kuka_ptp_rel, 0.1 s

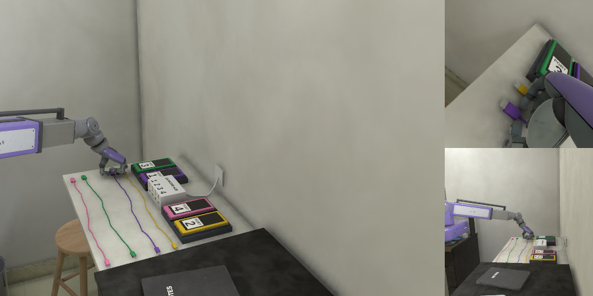R joints -38 77 126 -21 -55 45, 596 383 0, -14 -1 -99, 99 3 -14, 8, tips 17 29 104, 18 67 105, 6 36 87, -9 32 78, -18 32 70. Torso joints 704. Base. Camera 263 -1152 781, 42 82 -39, 89 -45 3

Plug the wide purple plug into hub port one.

PTP_REL {A1 -0.07, A2 -0.25, A3 0.9, A4 -0.10, A5 0.20, A6 0.19}
GRIP(8.3)
